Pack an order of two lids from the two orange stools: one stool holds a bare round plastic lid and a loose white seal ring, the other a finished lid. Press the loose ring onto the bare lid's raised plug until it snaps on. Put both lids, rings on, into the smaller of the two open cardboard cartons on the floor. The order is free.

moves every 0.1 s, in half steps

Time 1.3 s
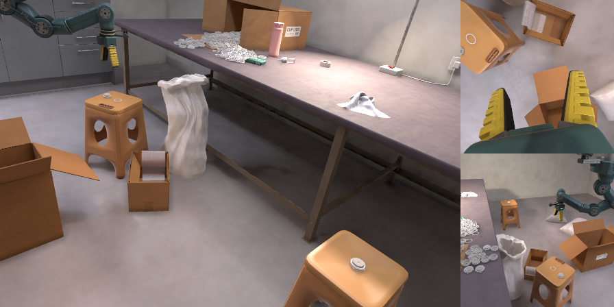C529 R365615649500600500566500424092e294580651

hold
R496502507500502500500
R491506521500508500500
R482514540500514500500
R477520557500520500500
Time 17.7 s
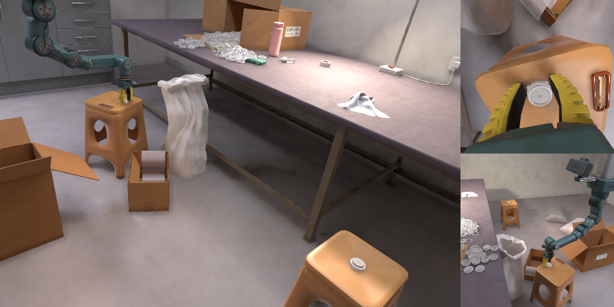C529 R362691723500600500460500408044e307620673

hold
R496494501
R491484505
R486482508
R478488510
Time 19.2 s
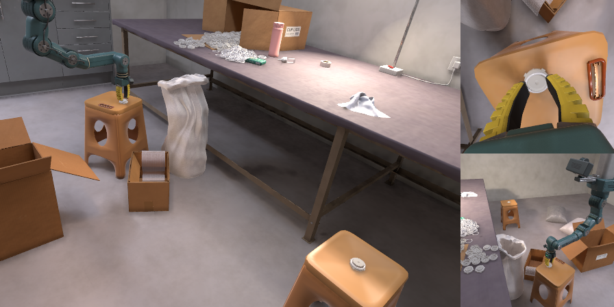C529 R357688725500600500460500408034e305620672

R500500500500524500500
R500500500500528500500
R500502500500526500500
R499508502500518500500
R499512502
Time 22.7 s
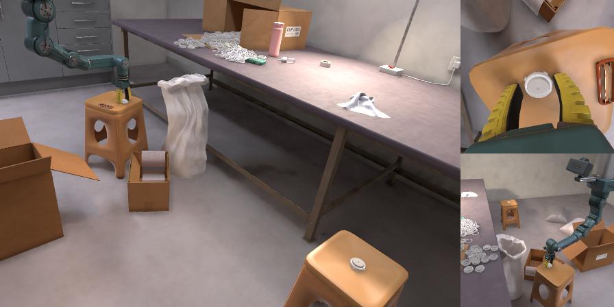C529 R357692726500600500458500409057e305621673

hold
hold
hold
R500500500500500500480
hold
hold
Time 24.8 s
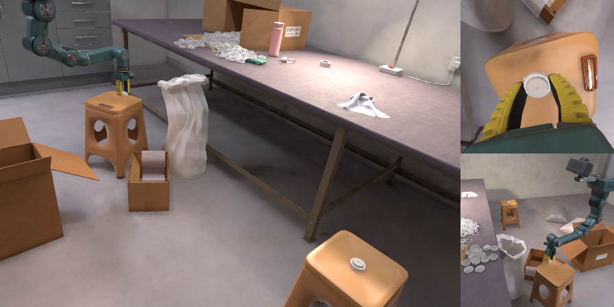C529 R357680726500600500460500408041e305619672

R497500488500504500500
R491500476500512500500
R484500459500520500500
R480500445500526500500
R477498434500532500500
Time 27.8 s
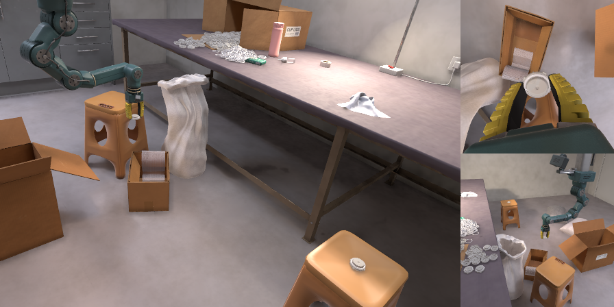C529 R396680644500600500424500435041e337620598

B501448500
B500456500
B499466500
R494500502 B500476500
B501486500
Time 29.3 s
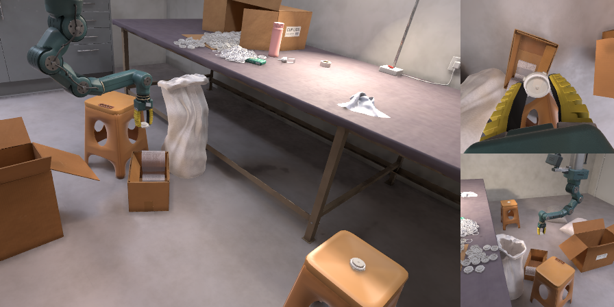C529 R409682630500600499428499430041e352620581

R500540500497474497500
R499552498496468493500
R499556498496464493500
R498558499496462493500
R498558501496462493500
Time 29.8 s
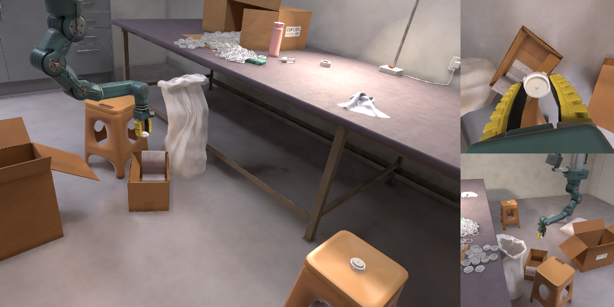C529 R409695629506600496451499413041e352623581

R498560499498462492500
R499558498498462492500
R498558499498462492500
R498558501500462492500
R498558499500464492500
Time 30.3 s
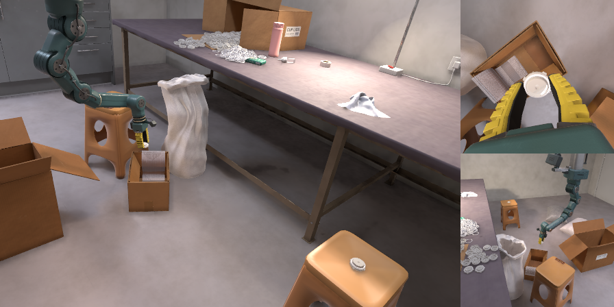C529 R408712629515599497487499401041e352627581

R499558498502462491500
R500558500502462491500
R499558498502462491500
R498556501502462491500
R498558499502464491500
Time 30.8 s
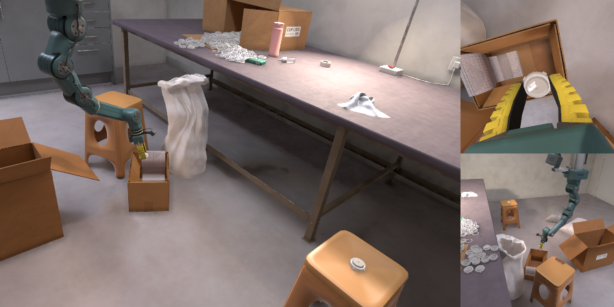C529 R408728629522597504522499403041e352631581

R498558501504464493500
R498556501504462493500
R500556500504462493500
R500556500504464493500
R500554500505466495500
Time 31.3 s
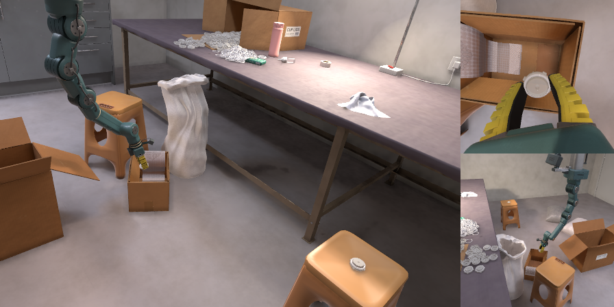C529 R408744629525596515554499416041e355634585

R500550500505468495500
R500550500503478495500
R500548500501488498500
R501538502502494499500
R506526500501498498500
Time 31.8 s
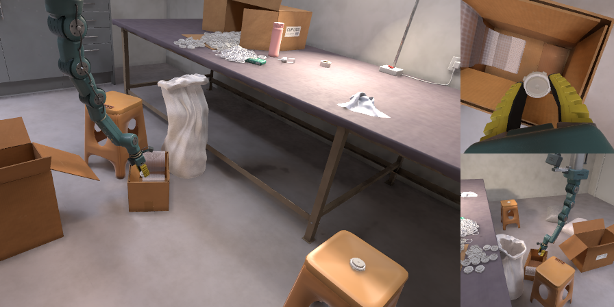C529 R408756629525594521566500425041e362637595

R501520498500500500500e533498534
R496512499e526494526
R494504500
hold
hold
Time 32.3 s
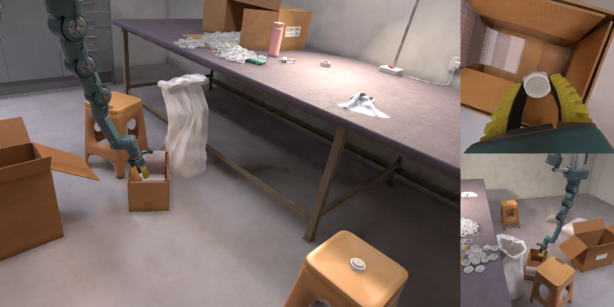C529 R408758629525595521566500425041e366636600

R499502498500500500515
hold
R500500500
hold
R502498501
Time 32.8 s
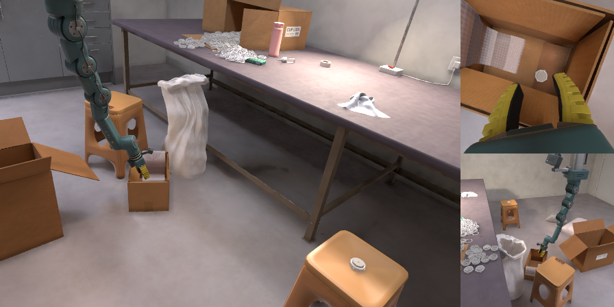C529 R408758629525594521566500425055e366637600

R502490499498502501500
R499480498
R498470499499504502500
R500458500497506505500
R503444503497506505500
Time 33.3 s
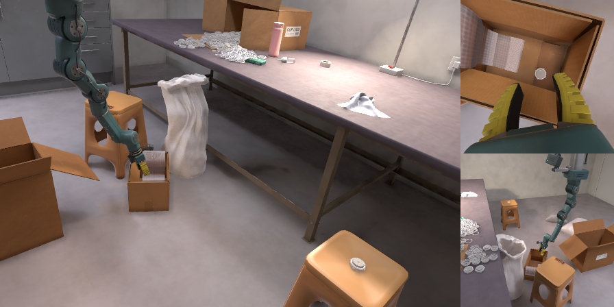C529 R408752628524595519563500423055e364631598

R501434502497508505500e462478446
R503418497495512505500
R504402491493514506500e459474435
R512396484493514506500
R519398472496514507503
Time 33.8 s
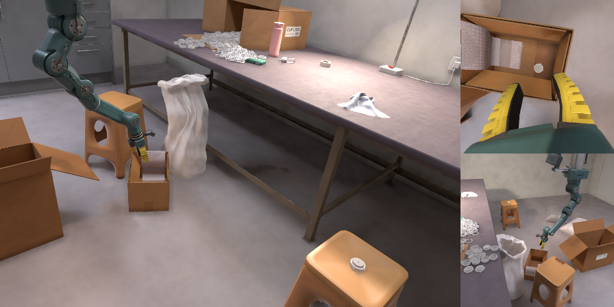C529 R409726626519597512554500416055e354623583

R527402455497514505500
R532406443497514503505
R533412434497514503500
R539416431497514503500e474482482
R542416428497514503500
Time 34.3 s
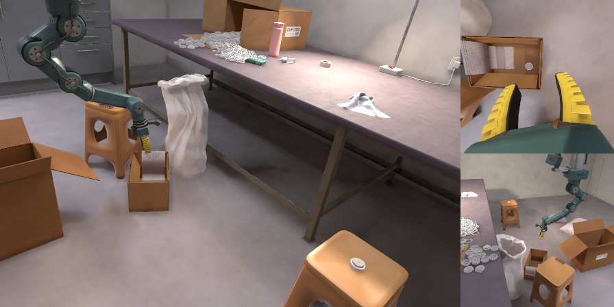C529 R417703609516598509544501410063e347614576

R548416428496514501504
R558420434498516501500
R570426441498516499500
R588434452497516497500
R599442461499516496500
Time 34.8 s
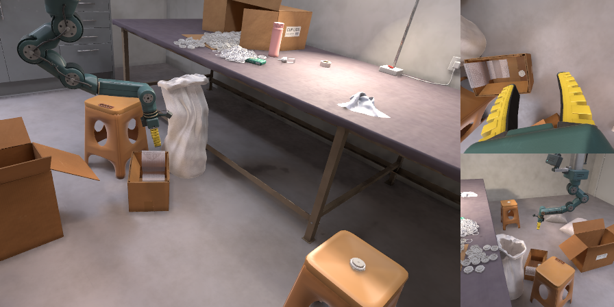C529 R431685595517598506533500406067e350610579

R609454475499516496500
R613466489500514494503
R616476500500514492500
R616482507500512492500
R616486513499512490500
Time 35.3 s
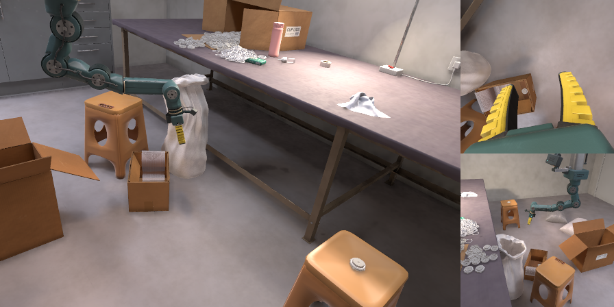C529 R464676593523597505520500402071e374610586

R614488513501512489500
R601490511502510491500
R586492509500508492500
R562496505500506494500
R537498506501504496500
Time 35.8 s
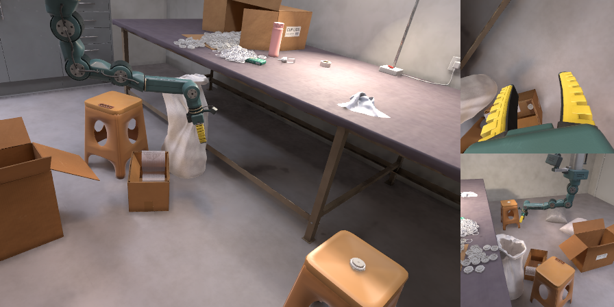C529 R486674596528596504513500401071e395606591

R517500501
R504500501
hold
hold
hold
B500497500
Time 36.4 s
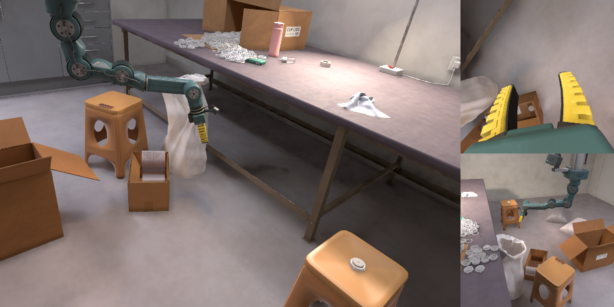C529 R487674596529596503512500401071e397606591

B500491500
B499485500
B499479500
B500473500
B501467500
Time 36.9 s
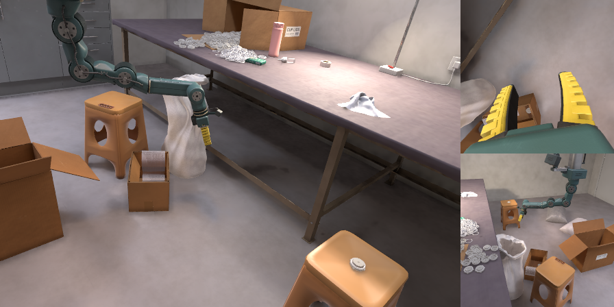C529 R493674589529596503512500401071e402606584

B500462500
B499457500
B500453500
B500448500
B500444500
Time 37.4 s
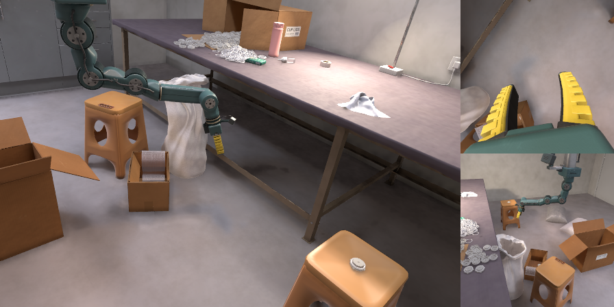C529 R508674572529596503512500401071e418606566

B500440500
B500437500
B500434501
B500432501
B500429500
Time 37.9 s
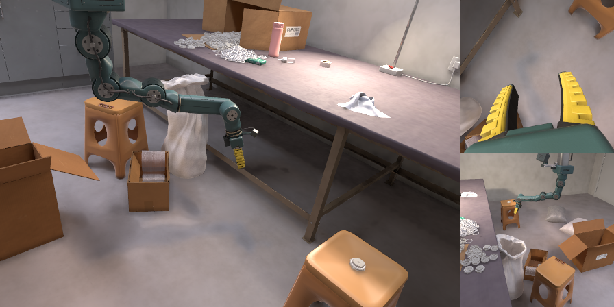C529 R531674546529596503513500401071e440606541

B500427500
B499426500
B499426500
B500425500
B500425500
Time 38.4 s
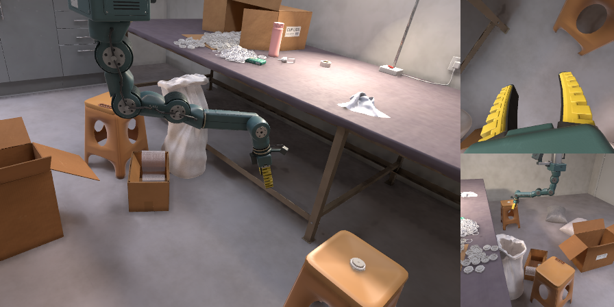C529 R557674516529596503513500401071e466606511

B500425500
B500427500
B500428500
B500430500
B499433501
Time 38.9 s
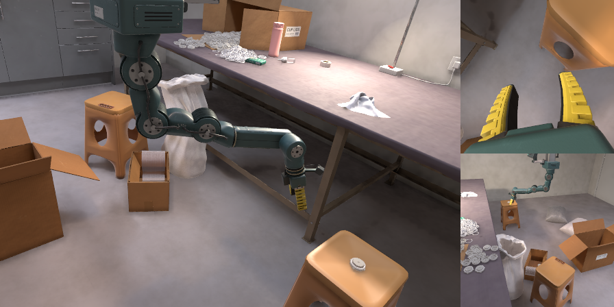C529 R583674486529596503513500401071e492606481

B499436501
B500439500
B500442500
B500446500
B500450500
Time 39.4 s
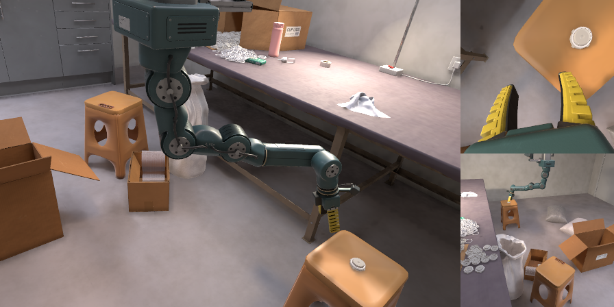C529 R604674462529596503513500401071e513606457

B500455500
B500460500
B500465500
B499470500
B499476500
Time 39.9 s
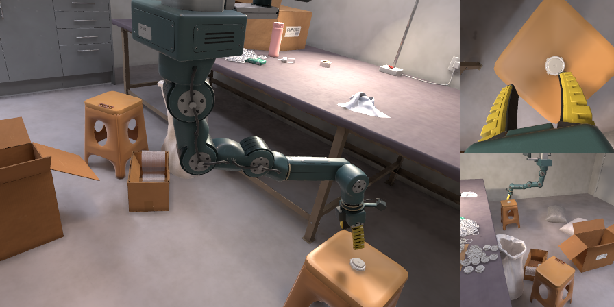C529 R617674446529596503513500401071e527606441

B500482500
B501488500
B500493500
hold
hold
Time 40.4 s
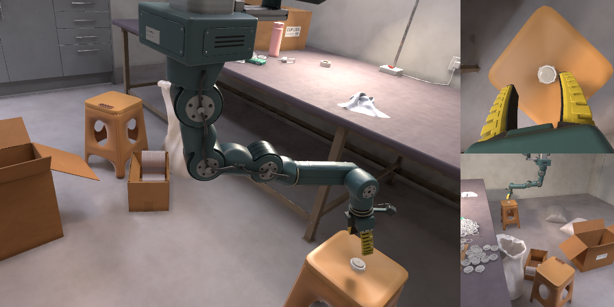C529 R621674441529596503513500401071e531606436

hold
hold
hold
hold
hold
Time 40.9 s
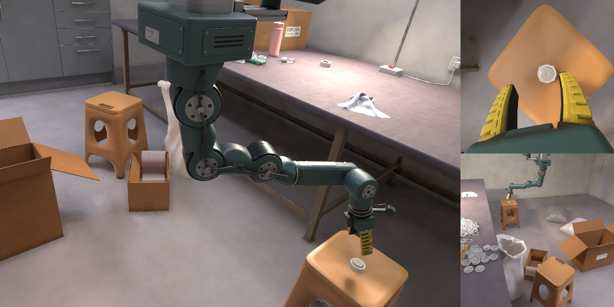C529 R621674442529596503513500401071e530606437

hold
R505512495500502500497
R509528487
R515544481500504500494
R519554478500506500493
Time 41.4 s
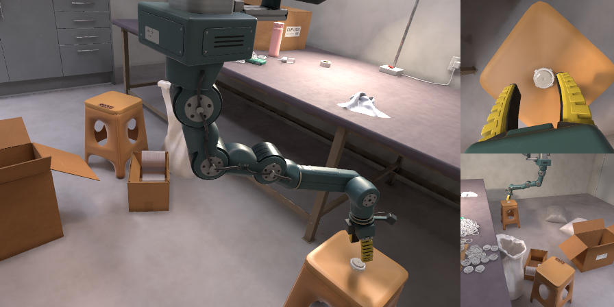C529 R623681439529596503510500401062e533606436

R515554481
R511546487499504498500
R507536494
R504528499
R504514501
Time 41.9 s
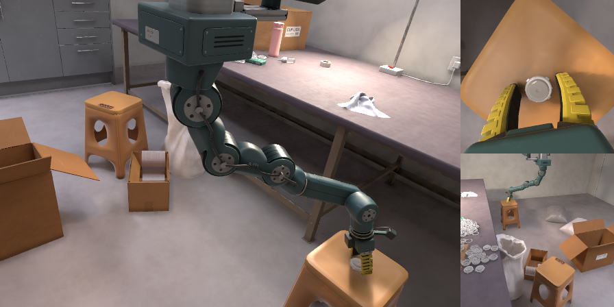C529 R626692437529596502508499400062e540607436

hold
hold
R498500501500500500474
hold
Re493526498
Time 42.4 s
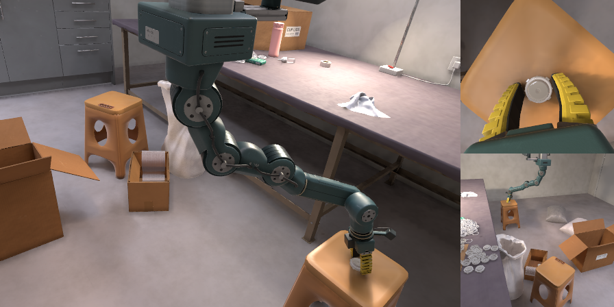C529 R626692437530596502508499400046e540607436

hold
hold
hold
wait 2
R498490501
R496474499
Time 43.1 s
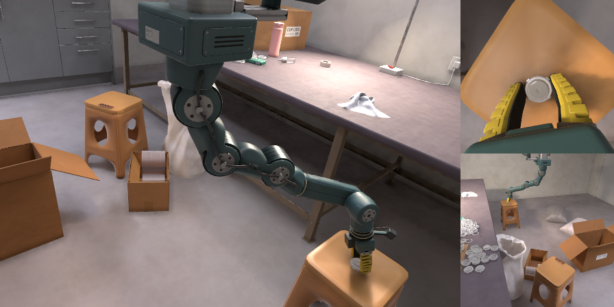C529 R626691437529596502508499400044e539608436

R491456498
R487450499
R487456499
R492468500
R496482499
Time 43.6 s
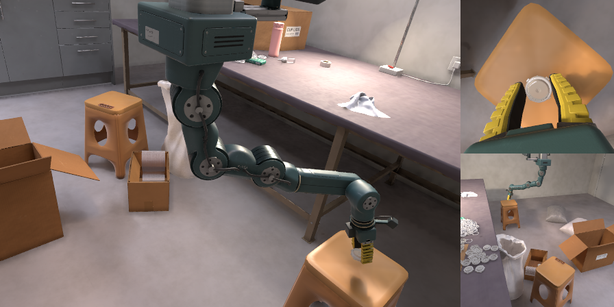C529 R623680436530595502508500400044e533608435

hold
hold
Re500522500
hold
Re500518500
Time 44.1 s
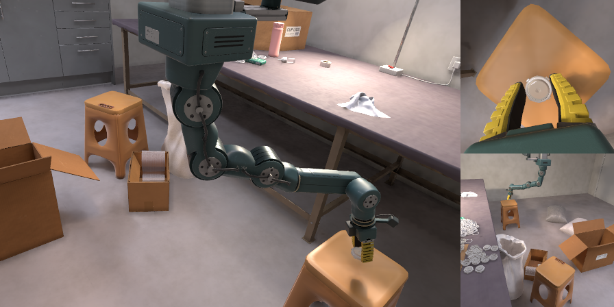C529 R623679436530596502508499400044e532609435

Re500516500
Re500516500
hold
hold
R488502508501504502500
R469502517501510504500
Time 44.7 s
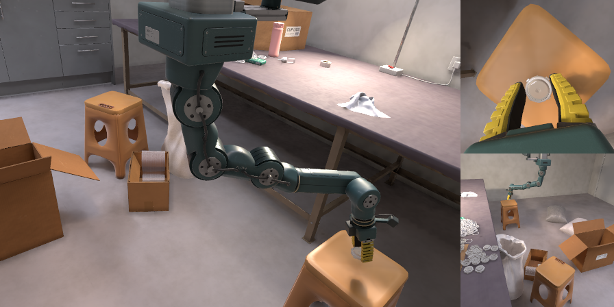C529 R622679437529596502507500400044e532609435

R448502529500518506500
R430500539500524508500
R416500549501530510500
R405502554501534512500
R401502555501536512500
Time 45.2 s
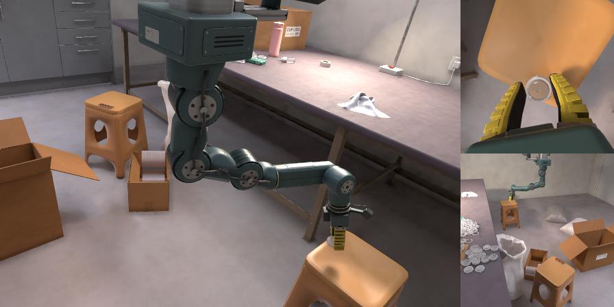C529 R603679448522597496483500401044e517614437

R399502556503536512500
R400502557506536513500
R400502557506536513500
R402502557506536513500
R402502557506536513500
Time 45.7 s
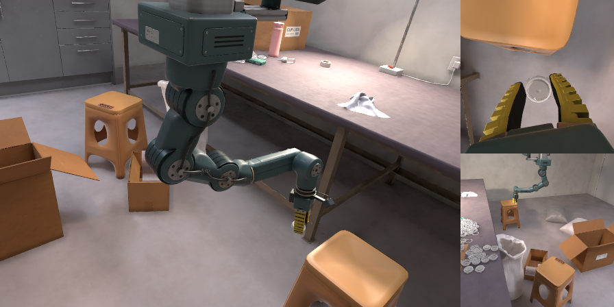C529 R576680462511599494452500412044e502616436

R400502557508536512500
R402500557507534510500
R412502550507532509500
R425502544507528509500
R447502532506520507500
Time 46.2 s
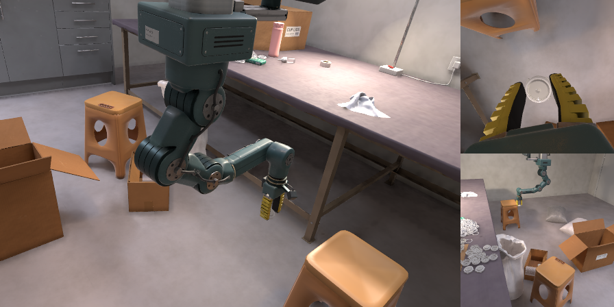C529 R552680476502600497428500430044e492616432

R465500522505512505500
R482500511503506503500
hold
hold
hold
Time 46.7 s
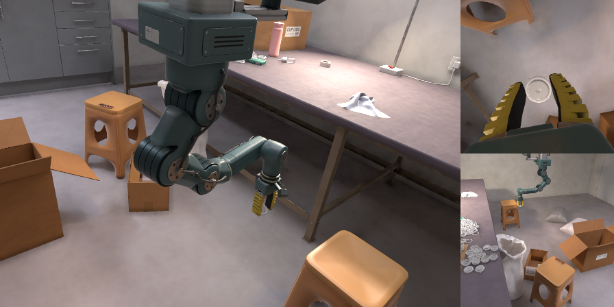C529 R547680479500600500424499434044e490616431

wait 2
B500503500
B500508500
R497500503 B500513500
B500518500
B501524500
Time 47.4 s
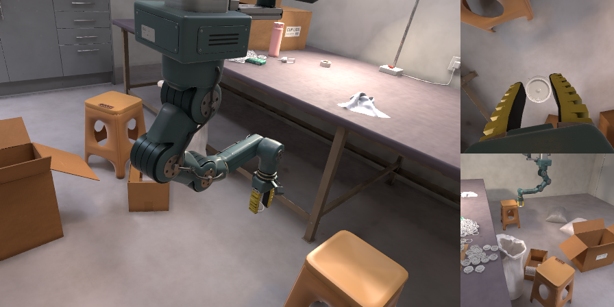C529 R544680482500600500425499434044e487616435

B501530499
B500534499
B500539500
B500543500
B500548500
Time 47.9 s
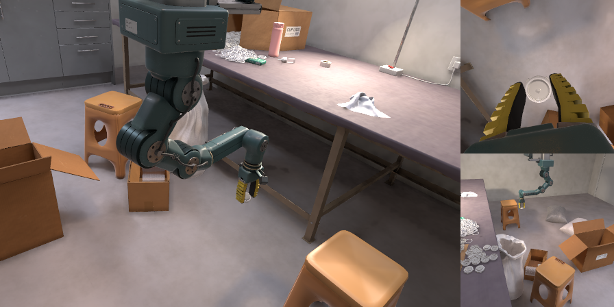C529 R532680497500600500424499435044e474616450

R499500502 B500552499
B500556499
B500560499
B500563500
B500565500
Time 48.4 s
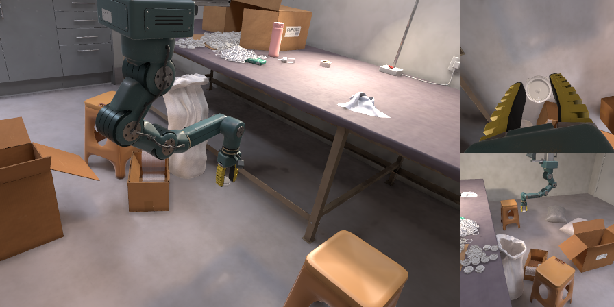C529 R512680520499600500424499435044e454616473

B500568499
B500570499
B500572499
B500574499
B500575499
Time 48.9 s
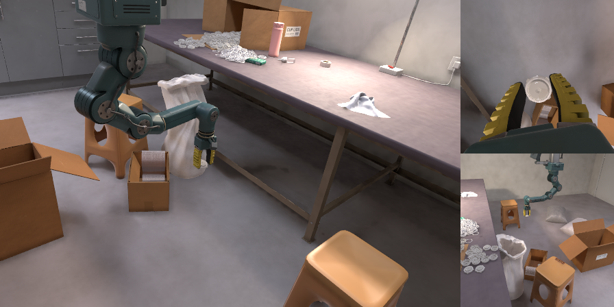C529 R487680548499600500424499435044e430616501

B500576500
B500576500
B500575499
B500575499
B500574499
